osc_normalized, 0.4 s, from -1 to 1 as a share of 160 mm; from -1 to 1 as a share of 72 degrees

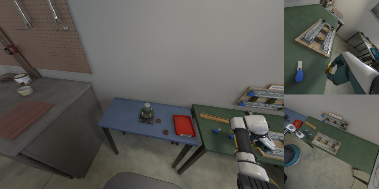R 453 -591 90, 0 0 -100, -18 -98 0, 5, tips 16 33 124, 17 62 125, 7 45 63, -10 42 56, -22 41 51. Base. Camera 76 12 698, 75 16 -64, 20 -98 0

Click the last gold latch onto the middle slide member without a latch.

[-0.001, 0.007, 0.005, 0.000, 0.000, 0.000, 1.00, 0.000, 0.000, 0.000, 0.000, 0.000, 0.000, 0.000, 0.000, 0.000, 0.000, 0.000, 0.000, 0.000, 0.000, 0.000, 0.000, -0.043, 0.002]
